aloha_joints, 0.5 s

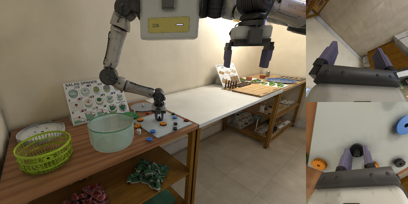R joints 9 23 -108 96 14 -69 102, -32 -63 33, -21 0 -98, 1 100 0, 31. L joints 59 56 -64 119 75 -98 58, 445 270 445, 0 0 -100, 0 100 0, 94. Torso joints 632. Base. Camera 1000 82 498, -93 -17 -32, -18 98 -1
[1.032, 0.974, -1.115, 2.072, 1.312, -1.707, 1.012, 1.00, 0.151, 0.394, -1.879, 1.668, 0.248, -1.200, 1.781, 0.33, 0.632, 0.000, 0.000, 0.000]

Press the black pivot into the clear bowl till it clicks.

[1.032, 0.974, -1.114, 2.072, 1.312, -1.707, 1.012, 1.00, 0.151, 0.394, -1.879, 1.668, 0.248, -1.200, 1.781, 0.00, 0.632, 0.000, 0.000, 0.000]
